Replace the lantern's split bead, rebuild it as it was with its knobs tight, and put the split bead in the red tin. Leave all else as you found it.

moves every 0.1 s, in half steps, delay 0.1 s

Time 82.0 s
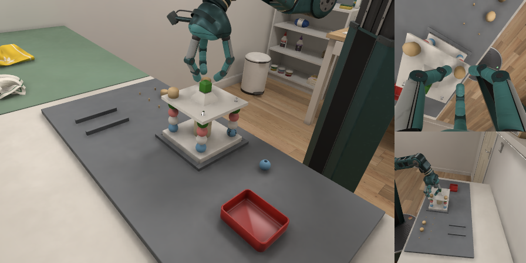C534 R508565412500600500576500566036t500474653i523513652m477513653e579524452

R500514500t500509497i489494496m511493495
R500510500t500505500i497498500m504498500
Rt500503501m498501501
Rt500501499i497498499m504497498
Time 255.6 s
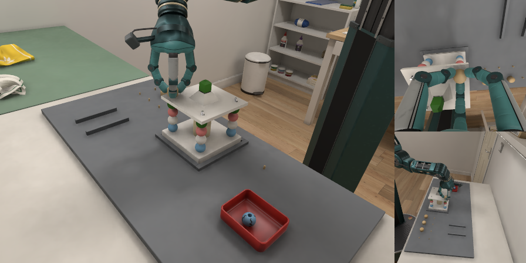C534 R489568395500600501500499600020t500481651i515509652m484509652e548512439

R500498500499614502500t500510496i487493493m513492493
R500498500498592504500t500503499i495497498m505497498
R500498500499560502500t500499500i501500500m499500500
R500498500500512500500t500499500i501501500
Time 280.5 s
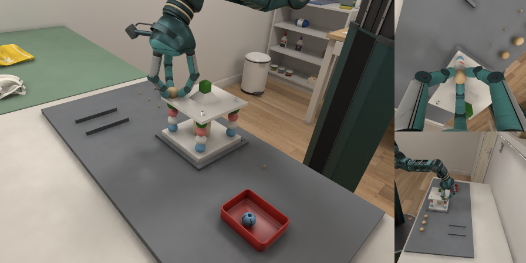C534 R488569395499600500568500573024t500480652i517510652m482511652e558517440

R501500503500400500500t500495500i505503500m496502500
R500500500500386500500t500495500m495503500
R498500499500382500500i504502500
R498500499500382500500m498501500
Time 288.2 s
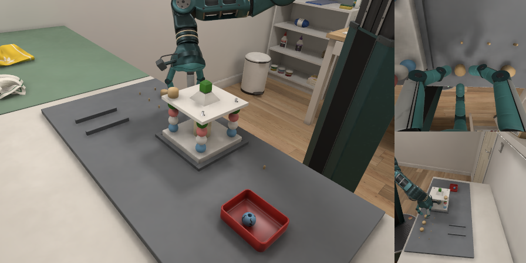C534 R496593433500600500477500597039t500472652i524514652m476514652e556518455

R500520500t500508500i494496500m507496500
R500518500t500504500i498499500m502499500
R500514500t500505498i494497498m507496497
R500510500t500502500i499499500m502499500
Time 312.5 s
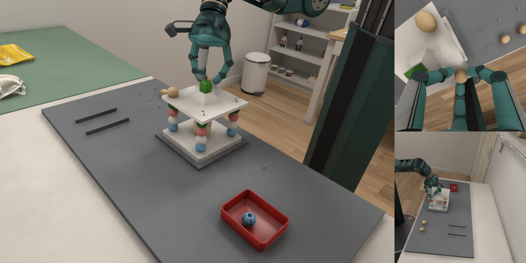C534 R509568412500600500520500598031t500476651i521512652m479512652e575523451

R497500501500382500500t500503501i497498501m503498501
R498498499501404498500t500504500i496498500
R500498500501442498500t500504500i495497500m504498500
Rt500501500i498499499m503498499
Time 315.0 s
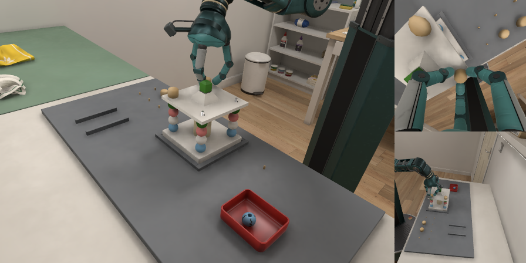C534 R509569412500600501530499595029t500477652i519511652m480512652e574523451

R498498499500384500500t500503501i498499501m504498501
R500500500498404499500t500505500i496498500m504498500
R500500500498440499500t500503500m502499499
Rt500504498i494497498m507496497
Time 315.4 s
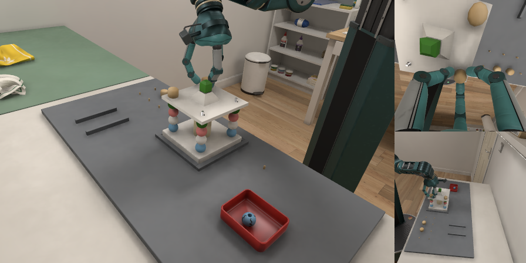C534 R509568412499600500453500588026t500479653i519511653m481511653e563520448

R498498499500504500500t500508496i489493494m513493493
R500500500503538499500t500509495i487493493m515491492
R500500500503578499500
R500500500500606500500t500507497
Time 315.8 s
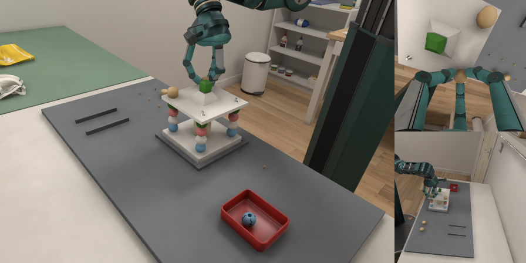C534 R509568412500600500453500588021t500482651i516509651m483510652e562520448

R500498500499616502500t500508497
R502498501499618502500t500509496i487492493m516490491
R502500501500616500500t500511495i485491492m518489490
R500500500499602502500t500506498i492495497m509495496
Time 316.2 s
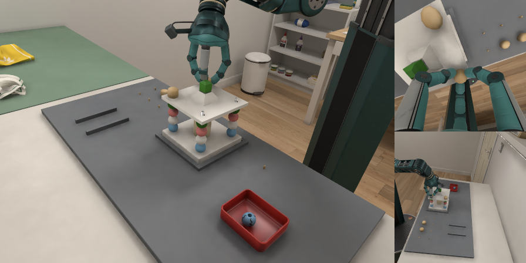C534 R509568412500600500530499595021t500482651i516509651m483510652e574523451

R500498500499576502500t500499500i500500501m499500500
Ri501500500
R501500498500492500500t500498500i501501499m499501500
R501502498501448498500t500498500i501501499m498501500
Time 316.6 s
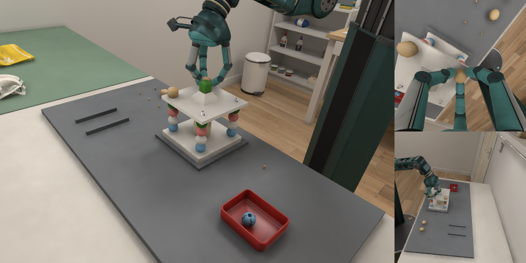C534 R508568412500600500575500566024t500481652i517510652m482511653e580524452

R500502500501412498500t500497500i502501500m497501500
R499500502500390500500t500497500i503502500m497502500
R498500499500382500500
R498500499500382500500t500503501i497498501m504497500
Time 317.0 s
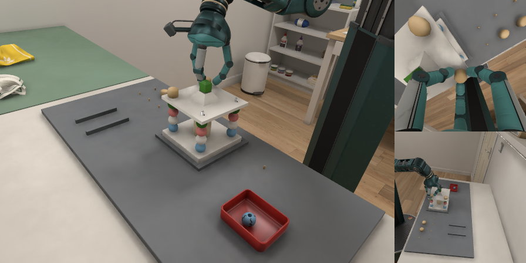C534 R509569412500600501530499595029t500478652i520511652m479512653e575523451

R498500499500384500500t500503501i497498501
R498498499498404499500t500503501
R500498500498440499500t500501500i498499499m502499499
Rt500505498i493496497m507496497
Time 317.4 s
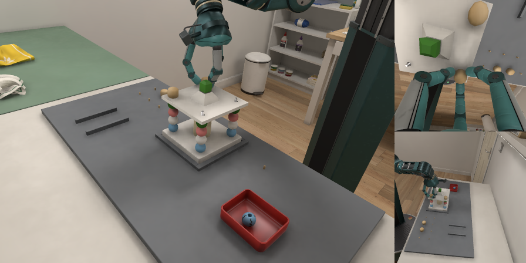C534 R509569412499600500453500588025t500480653i518510653m482511653e563520448

R500500500500504500500t500510495i487493493m514492492
R500500500501536498500
R499500502503578499500
R499498502502606501500
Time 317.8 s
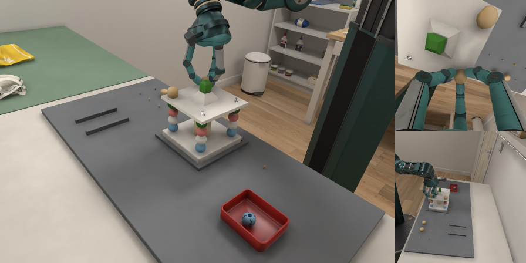C534 R509569412500600500453500588021t500482652i516509651m483510652e562520448

R502498501499616502500t500509496i488493494m514492493
R502498501499618502500t500511495i486492493m516491492
R502500501500618500500t500512494i484491491m517490490
R500500500499602502500t500506497i492495496m509495495
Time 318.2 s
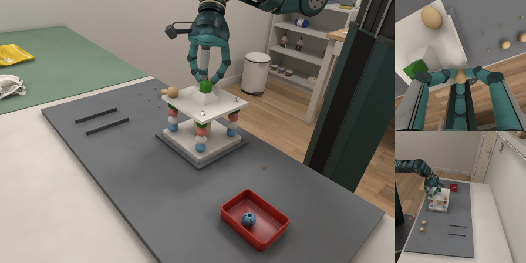C534 R509569412500600500530499596021t500481652i516509651m483510652e574523451

R501498498499576502500t500499500i501500500m499500500
hold
R501498498500492500500t500498500i501501500m499501500
R500500500502448501500t500498500i501501500m498501500
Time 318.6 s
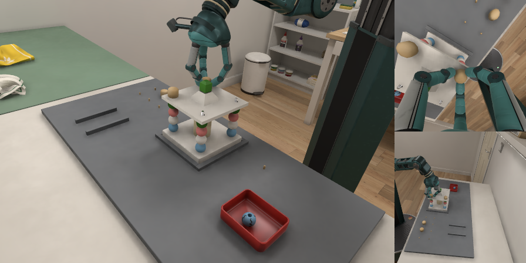C534 R509568412500600500575500566024t500480652i517510652m482510652e580524452

R499502502502412501500t500497500i502501500m498501500
R499502502500390500500t500495500i504502500m496502500
R498500499498384499500i504502500
R498498499500382500500t500503501i497498501m504498500
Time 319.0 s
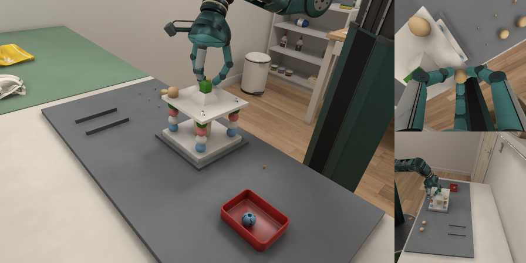C534 R509569412500600501530499595030t500477652i520511652m480512652e575523451

R498500499500382500500t500503501i497498501m504498500
R498500499500404500500t500504500i496498500m504498500
R500498500499442497500t500505500i496497500m501500500
Rt500504499i495497498m505497498
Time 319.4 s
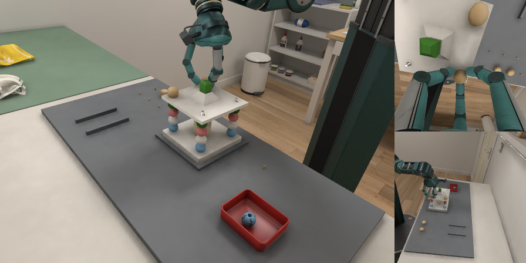C534 R508569412499600500453500588026t500478652i518511653m481511653e563520448

R500500500500502500500t500508496i489494494m512493494
R500500500502512501500t500509495i487493492m514492492
Rt500508496i488493493m513492493
hold
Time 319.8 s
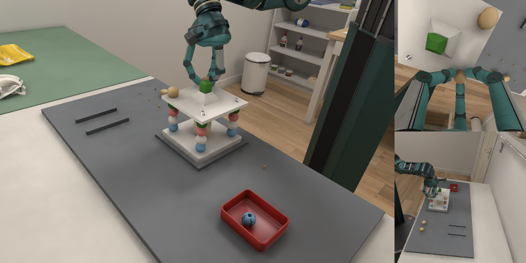C534 R509569412500600500448500585021t500482651i516509652m483510652e562520448

hold
R499500502500546500500m513492493
R499500502500594500500t500508496
R502498501500616500500i488493494m514492493
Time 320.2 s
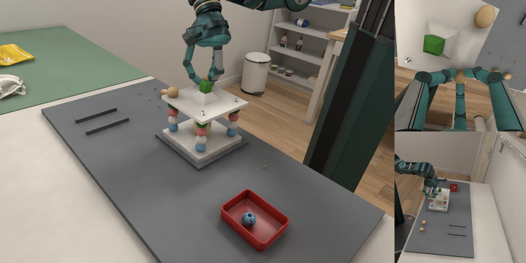C534 R508569412500600501458499591020t500482651i515509651m483510652e563520448

R502498501499616502500t500510495i486492492m516491491
R502500501499616502500t500511494i484491491m518490490
R502500501499612502500t500509496i488493493m514492493
R501498498499590502500t500503499i496498498m505497498
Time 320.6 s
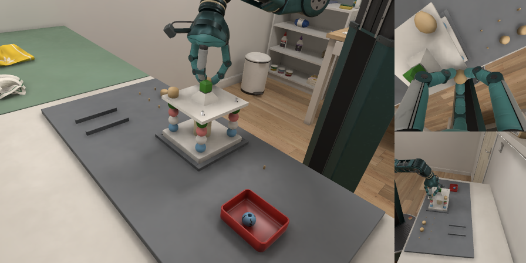C534 R508569412501600500539499592020t500482651i515509651m483510652e575523452

R501498498499560502500t500499500i501500500m499500500
R501498498500514500500t500498500i501501500m499501500
R501500498502470501500t500498500i501501500m498501500
R500502500502428501500t500498500i501501500m498501500
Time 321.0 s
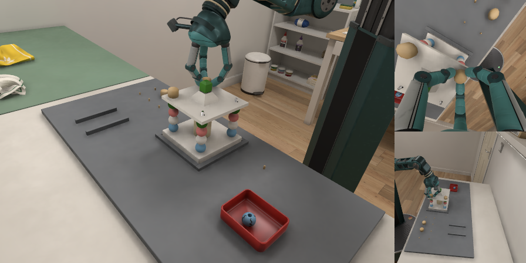C534 R509568412500600499574500567024t500481651i517510652m482511652e580524452

R502502501500400500500t500496500i504502500m496502500
R500500500501386498500t500495501i505503500
R497498501500382500500t500501501i498499500m502499500
R497500501500382500500
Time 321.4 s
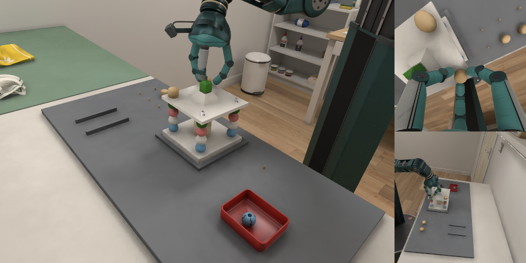C534 R509569412500600501520499598032t500476652i521512652m478512652e573523451

R498500499498388499500t500504500i496498500
R499498497499422497500t500505500i496498500m504498500
R500498500501460498500m504498500
R500500500500492500500t500502499i497499499m503498499
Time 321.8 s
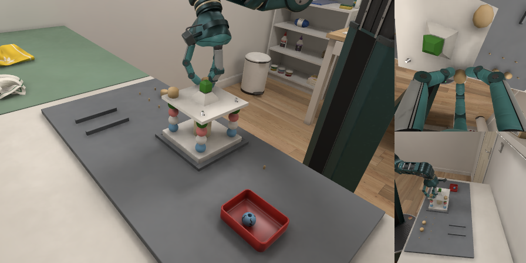C534 R509569412500600499449500586025t500480652i517510652m481511652e562520448

R500500500500516500500t500506497i492495496m509495496
R499502502500558500500t500510495i487493493m513492493
R499502502502596501500
R502500501500614500500m513493493
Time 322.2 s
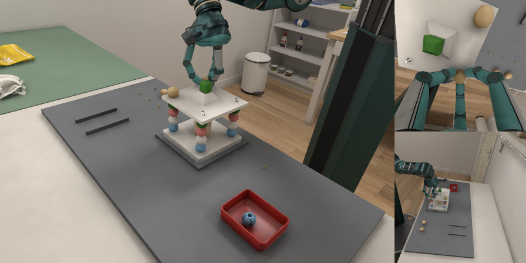C534 R508569412500600500459500591021t500481652i516509652m482510652e563520448

R502500501500616500500t500511495i487493493m514492492
R502500501500616500500t500512494i485491491m516491491
R503500499499612502500t500510495i488493493m513493493
R501500498499590502500t500503499i496498498m504498498
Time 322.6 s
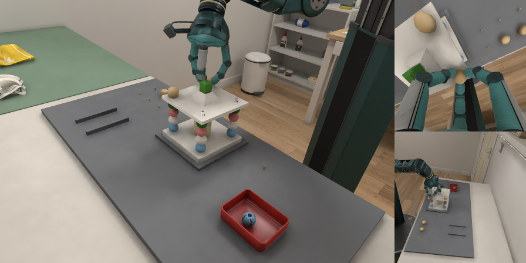C534 R508569412501600500539499592021t500482652i515509652m483510652e575523452

R501498498499560502500t500499500i501500500m499500500
R501498498502514501500t500498500i501501500m499501500
R501500498502470501500t500498500i501501500m499501500
R498502499500428500500t500498500i501501500m498501500
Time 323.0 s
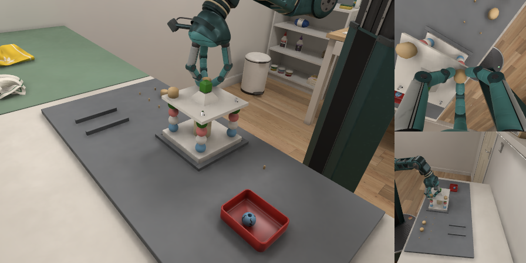C534 R509568412500600500574500567025t500480652i517510652m481511652e580524452

R500502500500400500500t500495500i504502500m496503500
R500500500500386500500t500495500i505503500
R498498499500382500500t500503500i498499500m502499500
R497498501500382500500t500504500
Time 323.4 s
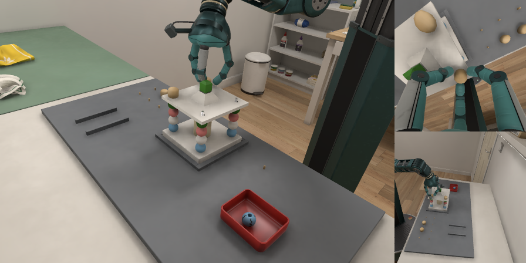C534 R509569412500600500520500598033t500475652i521512652m478513652e573523451

R498500499500388500500t500504500i496498500
R498500499499422497500t500504500i496498500m504498500
R500500500499460497500t500499500i497498500
R499500502500492500500t500502499i497498498m504498498
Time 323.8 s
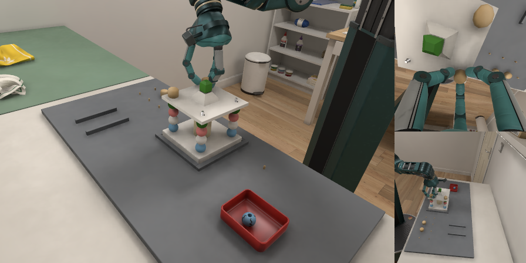C534 R509569412500600500449500586025t500480652i517510652m481511652e562520448

R500500500502516501500t500506497i493496496m509495495
R500500500502558501500i493496496m508495496
R500500500500594500500t500507497i491495496m509495496
R500500500500614500500t500508497i490494495m511494495
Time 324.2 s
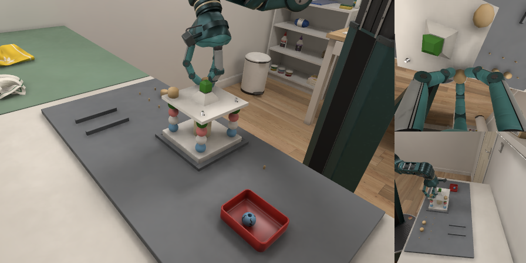C534 R509569412500600501459499591022t500481652i516509651m482510652e563520448

R500500500500618500500t500509496i489494494m512493494
R500498500499618502500
R500498500499614502500t500506498i492495496m509495496
R501500498499590502500t500502499i498499499m503498499
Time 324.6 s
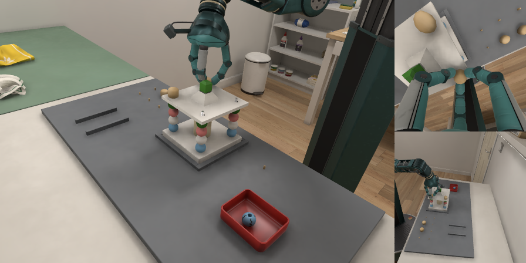C534 R508569412501600501539499592021t500481651i515509651m483510652e575523452

R502500496499558502500t500499500i501501501m499500500
R502500496500514500500t500498500i502501501m499501500
R501502498500472500500t500497500i502501500m499501499
R500502500500436500500t500497500i502501499m498501499
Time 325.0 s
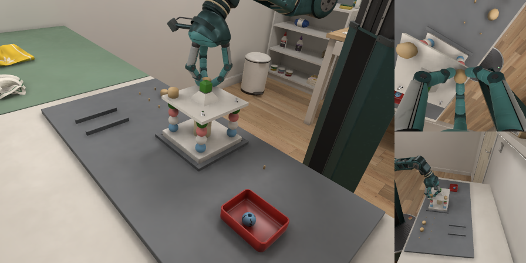C534 R509568412500600500574500567024t500480651i517510652m481511652e580524452

R500502500500414500500t500501501i501500500m502499500
R500500500500406500500i502501501
R498498499500408500500t500503501i502501501
R498498499500434500500t500503500m503498500
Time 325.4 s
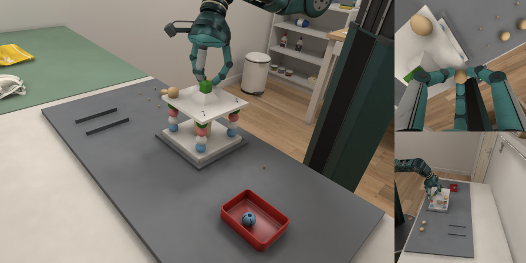C534 R509569412500600500529500596026t500480652i519511652m481511652e575523451

R498500499500464500500t500504498i494496498m506497498
R499500502500494500500t500509496i487492494m512493494
R499500502500514500500t500506497i490494496m510494495
R499500502500534500500i494496497m509495495
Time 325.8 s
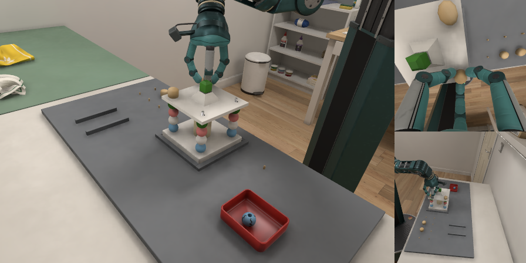C534 R509569412499600500498500600022t500482652i517510651m482510652e570522450

R500500500500546500500t500507496i492496496m511494494
R500500500500534500500t500508496i491495495m512493493
Rt500511495i489494494m513492493
R498500499500504500500t500512494i487493493m515491492
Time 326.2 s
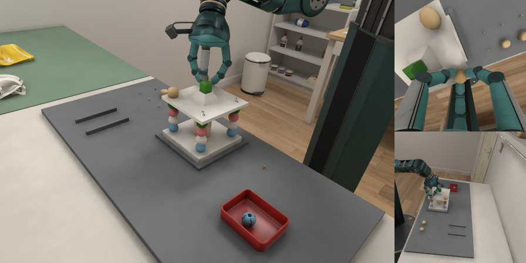C534 R509569412500600500523500597021t500482652i516509651m483510651e574523451

Rt500513494i486492492m516490491
Rm516490491
R498498499500504500500m516490491
R498498499500522500500m516490491
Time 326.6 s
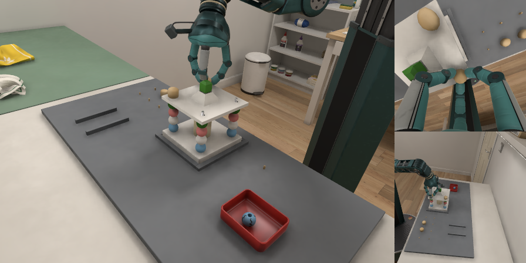C534 R509569412500600500524500597020t500482651i516509651m483510651e574523451

R498500499500540500500
R500500500500534500500m516489491
Ri486491492m516489491
Rm516489491
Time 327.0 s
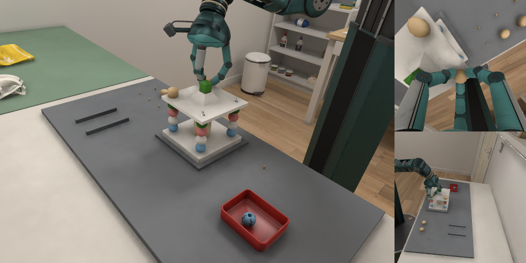C534 R509569412500600500542500591020t500482651i516509651m483510651e576524452

Ri485491492m516489491
R500500500500508500500m516489491
R500500500500548500500m516489491
R500500500500582500500m515489491
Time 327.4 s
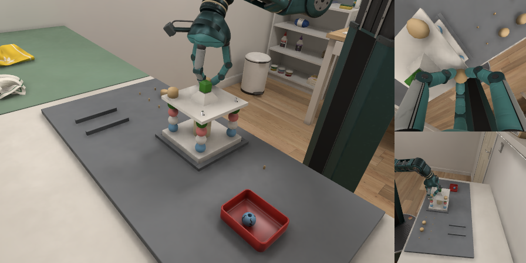C534 R509569412500600500545500589020t500483651i517510651m484509651e576524452

R500500500499566502500i484490491m515489491
Rt500511495m515489491
R500500500500506500500m515489491
R499500502m515489491
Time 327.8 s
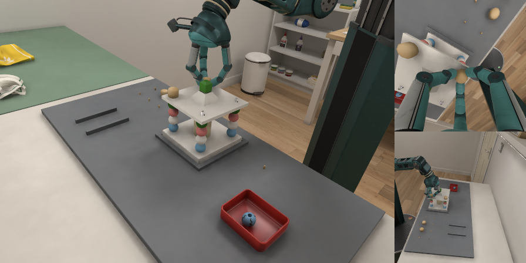C534 R509569412500600500576501565020t500484651i517510651m484509651e580524452

Rm515489491
Rt500508496i487492493m512492493
R499500502502498501500t500503499i496497498m504497498
R499500502502494501500t500499500i501500500m499500500
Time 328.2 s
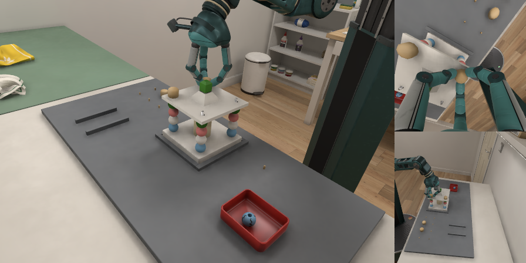C534 R509569412500600500576500565020t500484651i517510651m484509651e580524452

R499494502t500499500
R499488502500498500500t500498500i501501500m499501500
R500476500t500498500i502501500m498501500
R500466500500498500500t500493500i505503500m495503500
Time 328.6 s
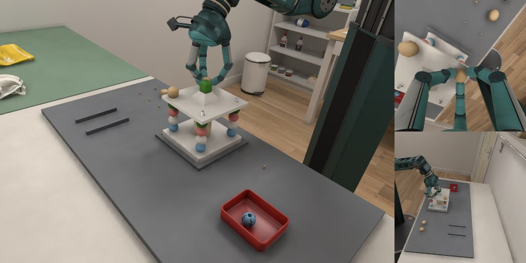C534 R508567412500600500574500567024t500481652i519511652m482511652e579524452

R497462505500490500500t500493500
R491468514500482500500t500494501
R481486526500474500500t500497501i502501501m498501501
R472506536500470500500
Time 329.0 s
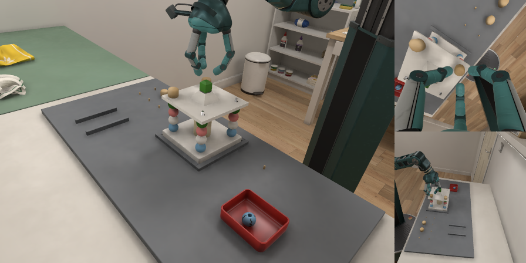C534 R508561413499600500569500572036t500474652i523513652m477513652e577524452

R469526543501466498500t500499500
R470536546501464498500m499500500
R471540544500462500500
R472542542500462500500
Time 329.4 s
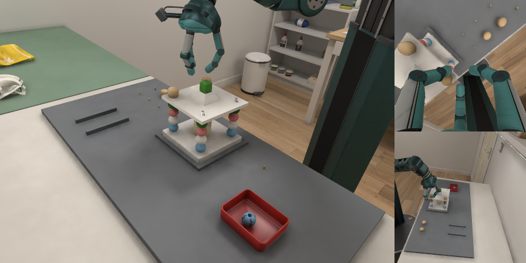C534 R502564422500600500550500586039t500472652i524514653m476514653e573523453

R471542539500462500500
R471544539500462500500
R473544540500462500500
R473544540500462500500
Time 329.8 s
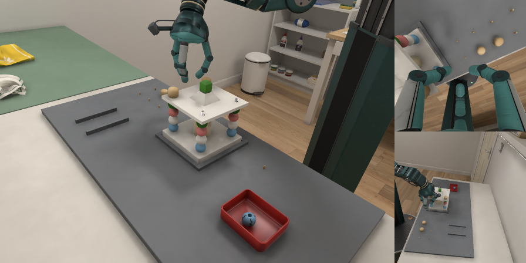C534 R496573430500600500525500597039t500472652i524514653m476514652e566522454

R473544540499462502500
R473546538501462503500
R474546537502464501500
R475544535502466501500
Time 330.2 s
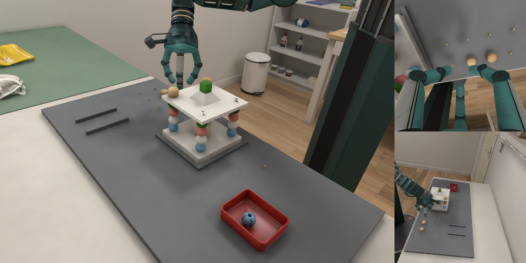C534 R491583438499600500498500600039t500472652i524514653m476514652e556518457

R481536526500472500500
R489524515500480500500
R495512506
hold
